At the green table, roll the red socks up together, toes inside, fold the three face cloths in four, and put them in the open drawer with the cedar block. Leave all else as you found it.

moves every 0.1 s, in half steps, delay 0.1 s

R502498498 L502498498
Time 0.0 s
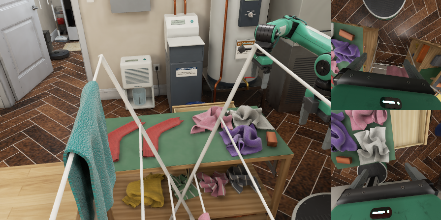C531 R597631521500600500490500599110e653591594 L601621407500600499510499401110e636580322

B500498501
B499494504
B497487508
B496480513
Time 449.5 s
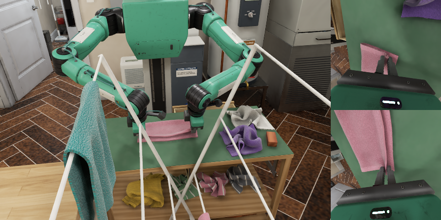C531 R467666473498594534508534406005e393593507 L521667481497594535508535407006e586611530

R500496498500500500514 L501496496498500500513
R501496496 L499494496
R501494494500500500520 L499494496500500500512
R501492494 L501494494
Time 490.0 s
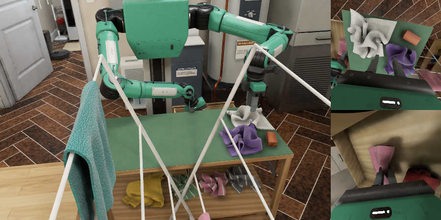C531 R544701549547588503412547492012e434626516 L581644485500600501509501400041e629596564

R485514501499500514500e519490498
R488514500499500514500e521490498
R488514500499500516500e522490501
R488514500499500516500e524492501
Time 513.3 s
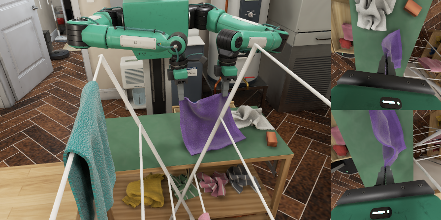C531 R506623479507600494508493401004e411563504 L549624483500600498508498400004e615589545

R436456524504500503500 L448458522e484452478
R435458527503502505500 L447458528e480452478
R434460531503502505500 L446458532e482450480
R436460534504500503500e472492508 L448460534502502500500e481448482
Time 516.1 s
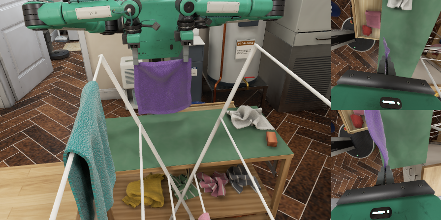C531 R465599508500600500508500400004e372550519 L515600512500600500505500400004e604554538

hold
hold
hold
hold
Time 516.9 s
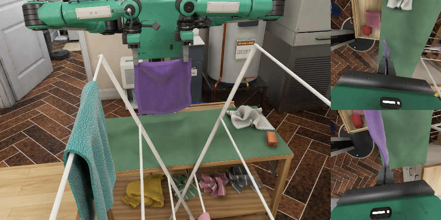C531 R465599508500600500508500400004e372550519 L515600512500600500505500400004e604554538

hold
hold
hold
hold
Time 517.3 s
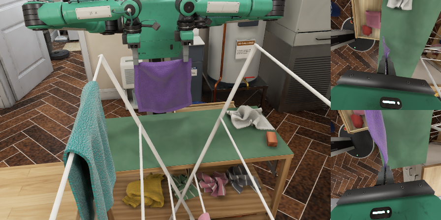C531 R465599508500600500508500400004e372550519 L515600512500600500505500400004e604554538

hold
hold
hold
hold
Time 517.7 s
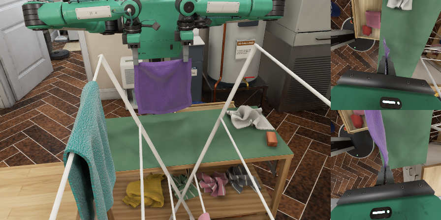C531 R465599508500600500508500400004e372550519 L515600512500600500505500400004e604554538

hold
hold
hold
hold
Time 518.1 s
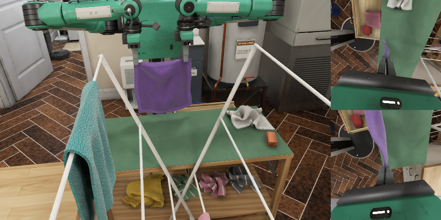C531 R465599508500600500508500400004e372550519 L515600512500600500505500400004e604554538

hold
hold
R498508502 L502508502
R496516501 L504520501
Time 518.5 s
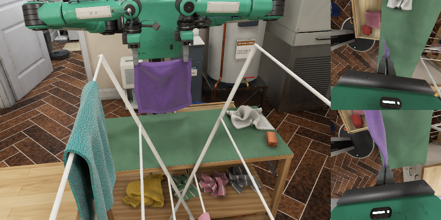C531 R465600508500600500508500400004e372551519 L515601512501600500505500400004e604554538

R494522499 L504526499
R495524495 L503526496
R497526495 L503528495
R499528494 L504528493
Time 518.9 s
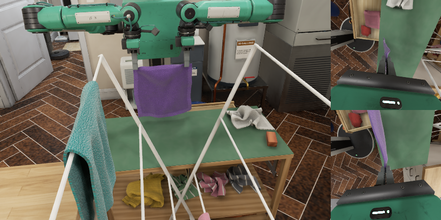C531 R464605507500600500508500400004e371554518 L516607511500600500505500400004e605558538

R500530492 L502530490
R500532488e499514496 L502534488500498500500
R502534482 L502536482
R503538476 L503538476500498500500
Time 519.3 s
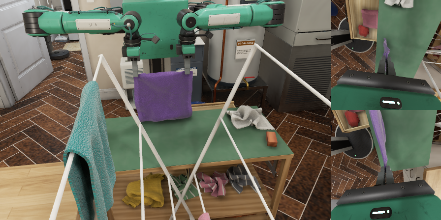C531 R464613504500600500508500400004e372557517 L517615508501600500506500400004e605562537

R502540472 L502540470500496500500
R503540468 L503540468
R503540468 L503538468
R503540468 L503538466500498500500
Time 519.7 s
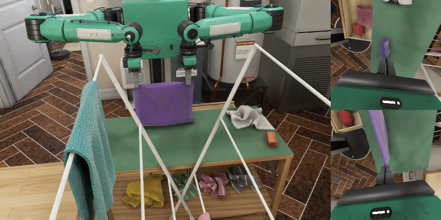C531 R465622496500600500508500400004e373563515 L517624500501600501507501400004e603567535

R503536468 L503536468
R503534468 L503534468
R504532470e512512492 L503532468
R503532468 L503532468e491516492
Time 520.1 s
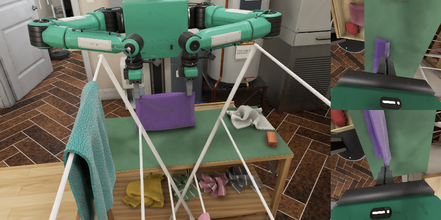C531 R465630489500600500508500400004e375567514 L518632493501600501508501400004e601572533

R503530466 L503532468e489510492
R503532468 L503530466e489516492
R503530468 L503528466e484520489
R503526466 L503526466e487514491
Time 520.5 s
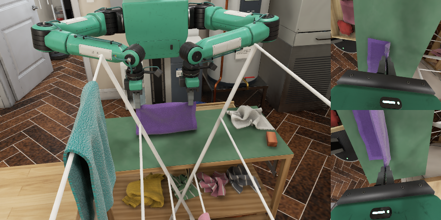C531 R466638481500600500508500400004e378570512 L519639485501600501508501400004e599575531

R503524466 L503526466e482516488
R503522468 L503522466
R503518468 L503518466
R503520468 L503520468
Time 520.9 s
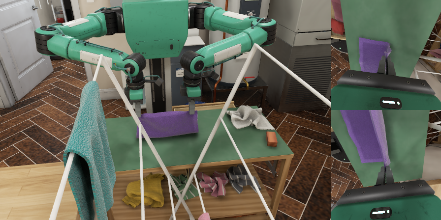C531 R467643473500600500508500400004e382573510 L519645477501600501508501400004e595578529

R503520468 L503518468
R503518466 L503518466
R503514466 L503516466
R503514468 L503514468
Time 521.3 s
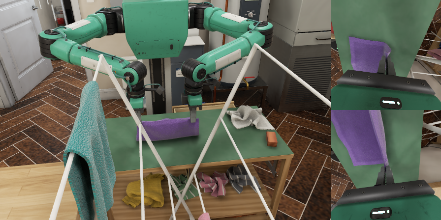C531 R467647465500600500508500400004e385576509 L520649469501600501508501400004e592580527

R503512468 L503512468
R502510470 L502510470
R501504484 L502504482498498502500
L501500496
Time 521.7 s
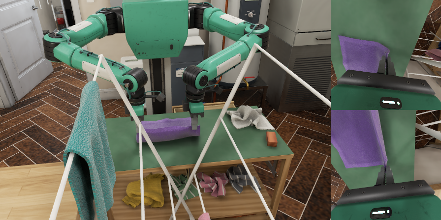C531 R468650459500600500508500400004e389578508 L520652463500600500508500400004e588582525

hold
hold
hold
hold
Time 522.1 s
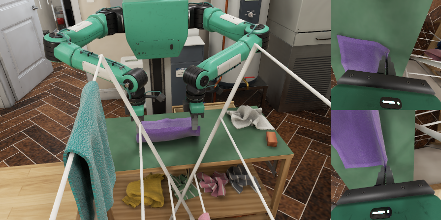C531 R468650459500600499508499400004e388578508 L521652463500600500509500400004e589582525

R500500500 L500498500
R500500500 L500498500
hold
hold
R499490514 L499490516498500500500
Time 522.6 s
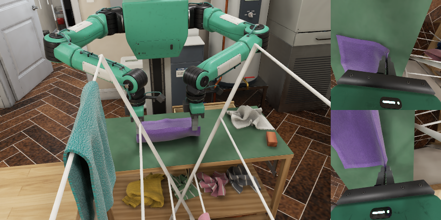C531 R468650459500600499508499400004e389578507 L521652462500600500509500400004e589582525

R498484528498500500500 L498484528
R497482534496500499500 L499482535496500499500
R497484534494498499500e485488505 L499484535496500499500e508498502
R497488532494500499500e487486505 L497488532496500499500e516490510
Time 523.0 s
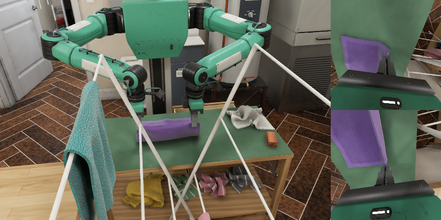C531 R467647464501600497508497400004e384576509 L520649468501600497509497400004e593580527

R497492532496500499500 L497492532494500499500
R497494532496500501500 L499492533494500499500
R499496535494500501500 L497494534494500501500
R499496535494500499500 L497496532494500501500
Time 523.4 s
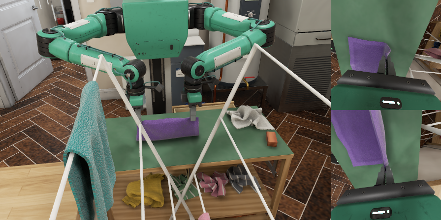C531 R467646471501600493508493401004e381574510 L520648474501600493508493401004e597578530

R497500534494500499500 L499500533494500499500
R497504534492500498500 L499504535492500498500
R499508536492500498500 L497508534492500500500
R499510536492500500500 L497512536492500500500
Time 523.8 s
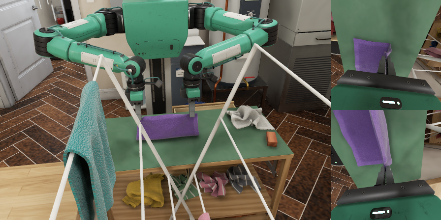C531 R466647478502599487508487401004e377574512 L519648481502599488508488401004e600578532

R497512534490500500500 L499514536492500498500
R497516534490500500500 L499514535490500498500
R497516534492500498500 L497514532490500500500
R498516530492500498500e493504503 L498516530492500500500
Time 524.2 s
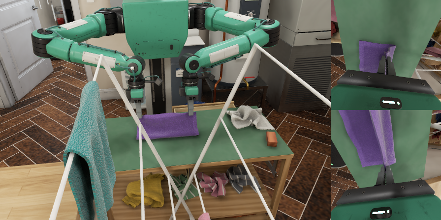C531 R466650485502598481508481402004e375576513 L519651489502598481508481402004e603580534

R498518528492500500500 L498518528492500498500
R499520526492500500500 L499520526492500498500e506556509
R499522526492500498500 L499520526494500499500e512590519
R499522524494500499500 L501522525494498501500e508590522
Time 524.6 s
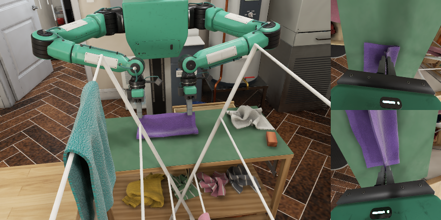C531 R465655491502597475508475403004e374578514 L518656494503597476508476403004e605591536

R499524524494500501500 L501524523492498500500e505578524
R499528522494500501500 L499528522492500498500e505572524
R499530522494500499500 L500530520494500499500e500562520
R498532520494500499500 L498532518494500499500e500554520
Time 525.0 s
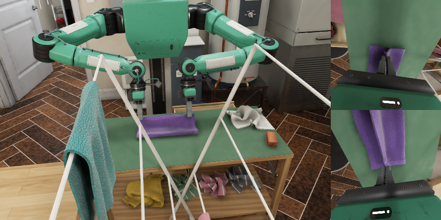C531 R465661496502596472508471404004e375582513 L518662499503596472508472404004e606606541

R499530516494500499500 L499530516494500499500e500548520
R500518510 L500518512
hold
hold
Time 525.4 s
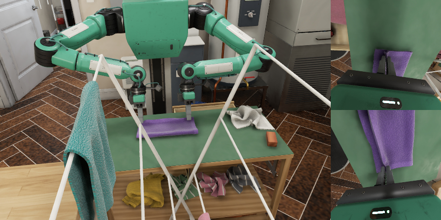C531 R465666498503595469508469405004e375585513 L518667502503595469508469405004e606612544

hold
R500498502498500500508 L500498502500500500508
L499498504
R499498504500500500510 L499498504498500500510
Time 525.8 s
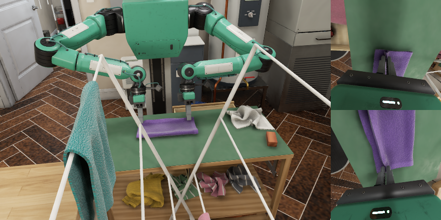C531 R465666498503595468507468405004e375585514 L518667502503595470508470405004e606612544

R499496506500500500503 L499498506500500500503
R499496506500500500497 L500498508500500500497
R498496508500500500508 L500496508500500500507e501510504
R498496508500500500512 L500496508500500500512e501512506
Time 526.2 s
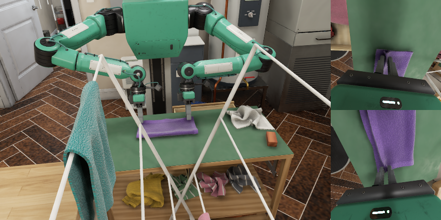C531 R465666499503595469507469405014e374585514 L518667503503595470508469405013e606613544

R498494510 L498494510500502500500
R500494510500500500510 L498494512500502500510
R500494510 L498494512500502500500
R500492510500500500504 L500492508500502500504
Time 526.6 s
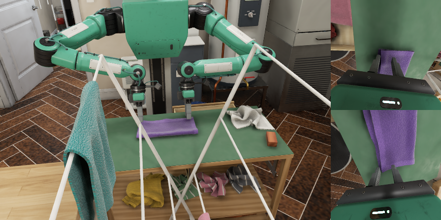C531 R465665501503595469507469405033e374584514 L518666505503595470507470405033e606614545

R499490506 L501490504
R499490504500500500504 L499488504500500500503
R499488504502500500500 L499486504502502498500
R500484502504500501500 L500482502504502499503
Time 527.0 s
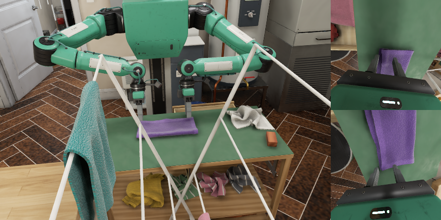C531 R464663502503595469507469405041e374583514 L518664506503595470506470405040e606613545

R500480500506502501500 L502478502506500501500
R500476500506502499504 L504476503506500501500
R498474498508502500500 L504472503508502500500
R498474498510502500500 L502470502510502500500
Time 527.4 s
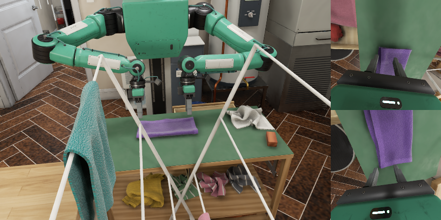C531 R464658501503597474506474404045e373581514 L518659506503597475505475403043e606610544

R499470496510502500500 L502468500512500500500
R499470496508504500500 L504468501512500500503
R498482498506502501500 L502478500
hold
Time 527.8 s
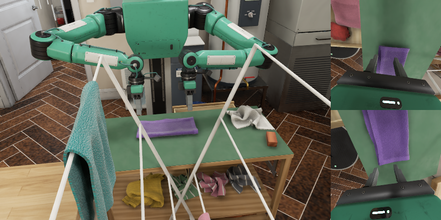C531 R464653500502598481505481402045e372578515 L519653505502598483505482402046e606608542

R500498502500500500500
hold
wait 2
R500498498501512496500 L517486497504500501500
R501498494504522493500 L535474491506498501500
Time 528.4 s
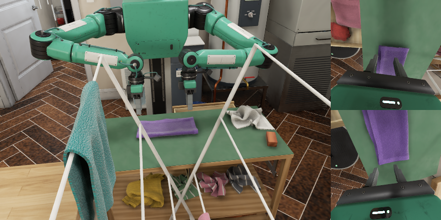C531 R464653500503598481501481402045e372578515 L520652505502599484505484401046e607607543

R502500492506526491500e493504503 L543470488508496502500
R501500494506526491497 L545472489508498502500
R501498494506526493500 L546472487506498501500
R501498494506526493500 L545476489504498499497
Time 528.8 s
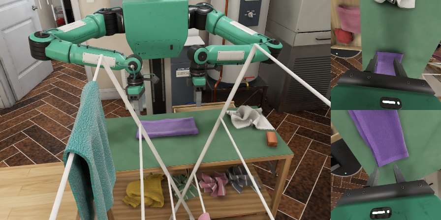C531 R464653498505599485481486403042e371579515 L530646502501599489507489401046e613603547

R501500494506526493500 L548482487504498499500e527480520
R499500494506526493500 L548486487506498501500e523480519
R499498494505526495500 L551490488
R501498494505526495500 L551494488504500501500
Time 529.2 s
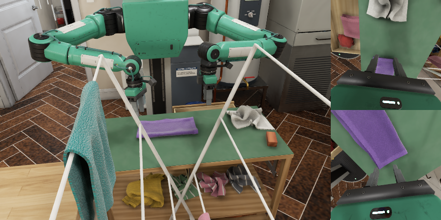C531 R464653496507599488461492408042e370581516 L541643499501600493509493401043e619599552

R501498494505526495500 L554498487504500499500
R499500494505526495497 L560498484504500499500
R499500494505526495500 L562498486
R501498494503526495500 L564498487502500500497
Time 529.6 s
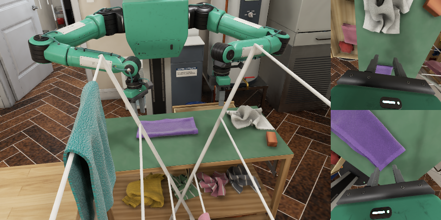C531 R465653494509599491444498417039e369582516 L554643496501600496508496400043e624597558

R501498496503526496500 L566498485502500500497
R501498496505526497500e502502498 L566498485502500500500
R501500496505526495500 L564498485502500498500
R499502494505526495500 L562496486502500498500
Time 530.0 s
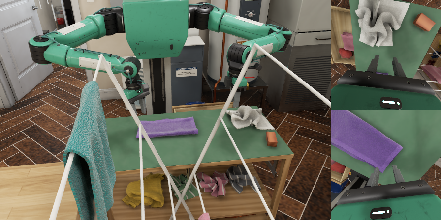C531 R465653493511599492428502430039e369583516 L568643492501600498508498400040e628595564

R499504496505526497500 L562496488502500500500
R499504496505526497500 L560496488502498500500
R501504496505526497500 L555498491
R499506496507528497500 L551498492502500498500
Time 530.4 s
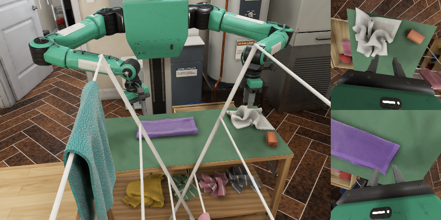C531 R465654491512599494416507446039e369585517 L582643489500600500509500400040e631594568

R499510496507528497500e509504496 L548502494
R501510496507526497500 L546504493504500501500
R501508496504526499500 L546506495e503496505
R501510496504526499500 L544506497502500498500e503494505
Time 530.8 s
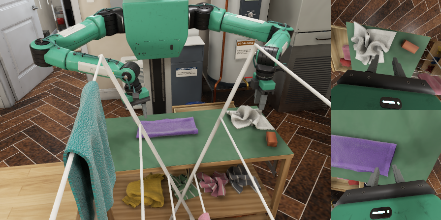C531 R466656490512599497407510465039e370586516 L592644487500600503509503400040e633593571

R498512498506526499500 L542508496502500498500e502496502
R498512498506526499497 L540510496502500500497
R501510496506526499500 L537512497502500500500
R500510498506524499500 L535512501
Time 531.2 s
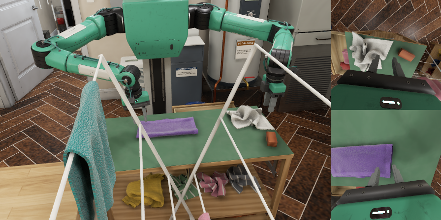C531 R466659489512599500402512485036e371588516 L601647486500600505508505400037e633593572

R500506500502514498500 L520506500502500498500
R498502502
L498496502
R498498502500500500500
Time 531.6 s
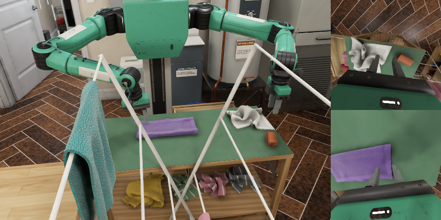C531 R466660489513599501401513491036e371589516 L604648486500600506508506401037e633593572

hold
hold
hold
hold
L495496503
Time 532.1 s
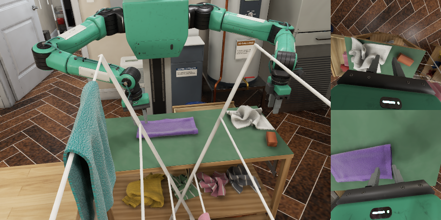C531 R466660489513599501401513491036e371589516 L604648486500600506508506401037e633593572

hold
hold
hold
R498512502
R496526501
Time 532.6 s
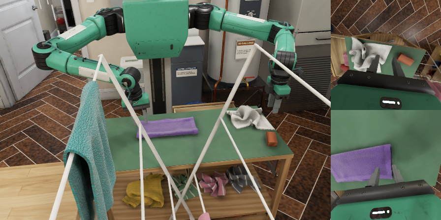C531 R466660489513599501401513491036e371590516 L604648486500600506508506401037e633593572

R496530501
R497524504
R497518504
R498512502
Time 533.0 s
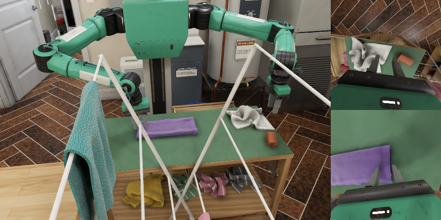C531 R466667489513599501401513491036e371593516 L604648486500600506508506401037e633593572

R500508500
R500506502
hold
R498502502500500500497
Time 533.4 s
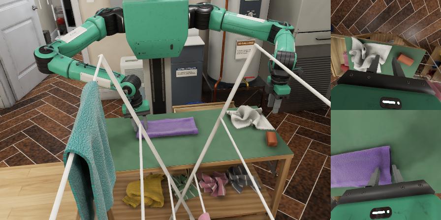C531 R466669489513599501401513491036e372594516 L604648486500600506508506401037e633593572

R500500502
R502500502500500498493
R504500503
R504500503500500498497
